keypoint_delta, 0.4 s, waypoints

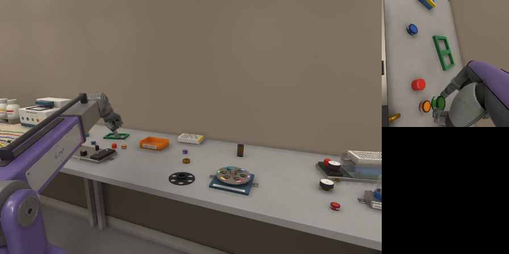R -369 352 1114, 38 92 12, -30 0 95, 6, tips 15 26 122, 16 61 122, 7 33 70, -8 29 64, -17 31 56. Base. Camera 431, 0 27 96, 100 0 0

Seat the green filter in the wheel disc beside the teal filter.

R631500423499499489508499480t501511497i501491497m500500500r500499499l500500501 B500500500
